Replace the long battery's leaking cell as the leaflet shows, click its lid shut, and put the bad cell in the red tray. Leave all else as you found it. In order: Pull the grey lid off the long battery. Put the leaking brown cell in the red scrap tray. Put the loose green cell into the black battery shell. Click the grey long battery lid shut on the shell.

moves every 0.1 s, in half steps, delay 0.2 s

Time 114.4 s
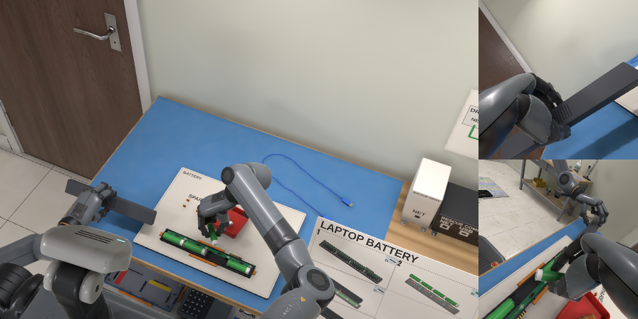C551 R488828450502598480400501494004t516531624i525559625m506545563r486543557e539769382 L413831480530570564472571436033t517478623i526428625m506428625r486458557e335778377

R504530474500422498500
R504532482500426498500
R503532488500444498500
R501528494500466498500
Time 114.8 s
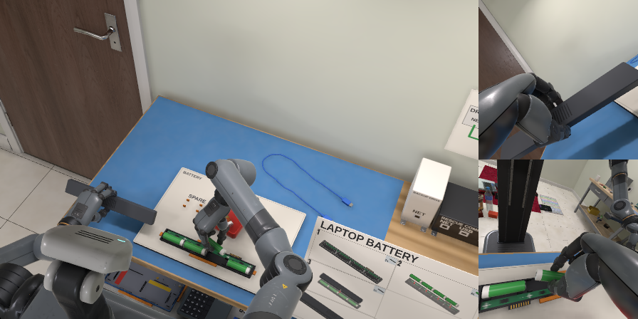C551 R490834445512598484421500439004t516531624i525559625m506545563r486543557e527768389 L413831480530570564472571436033t517478623i526428625m506428625r486458557e335778377

R502518496500484498500
hold
hold
hold
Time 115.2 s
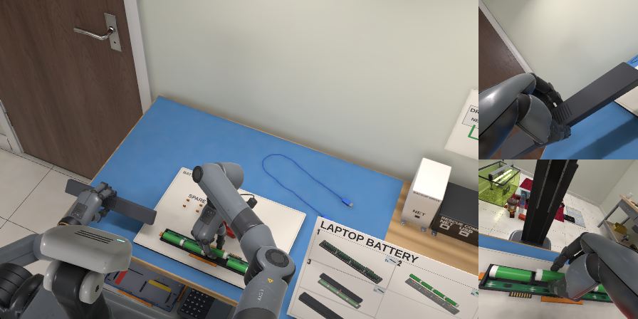C551 R490838444515598486431501427004t516531624i525559625m506545563r486543557e522768391 L413831480530570564472571436033t517478623i526428625m506428625r486458557e335778377

R500508496500500498500
R499516492498500498500
R499520494
R500518498
R500514498
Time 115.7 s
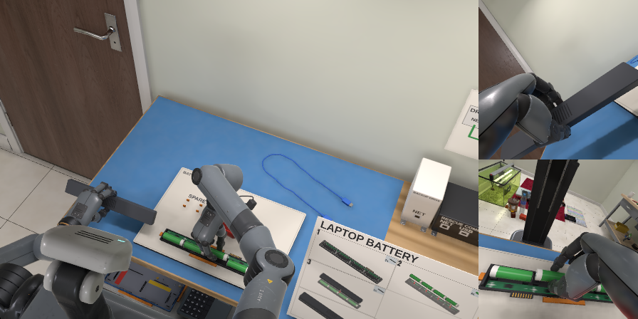C551 R490840443516598485431501427004t516531624i525559625m506545563r486543557e521770391 L413831480530570564472571436033t517478623i526428625m506428625r486458557e335778377

R502512498
R500512500
R500510500
hold
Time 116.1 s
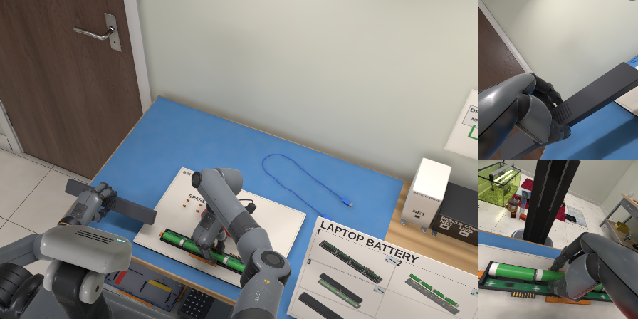C551 R490843443516598485431501427004t516531624i525559625m506545563r486543557e519770391 L413831480530570564472571436033t517478623i526428625m506428625r486458557e335777377

hold
R500508500
hold
hold
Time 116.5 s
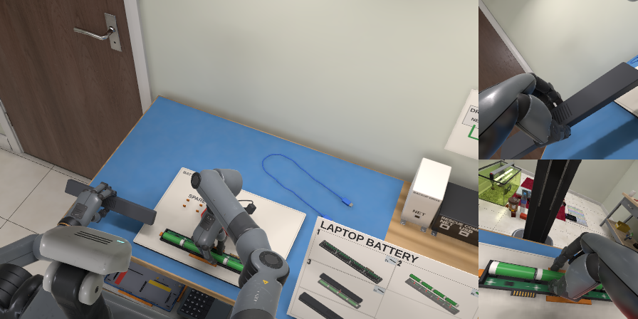C551 R490843443517598486431501427004t517531624i525559625m506545563r486543557e519770391 L413831480530570564472571436033t517478623i526428625m506428625r486458557e335778377

R500506498t501508498i499492497
R500504498t501503499i500497499 L504500500
R500492498t500499500i500501500 L520496494494498503500
R500478498500502500500i500501500e520490500 L537492486488500505500
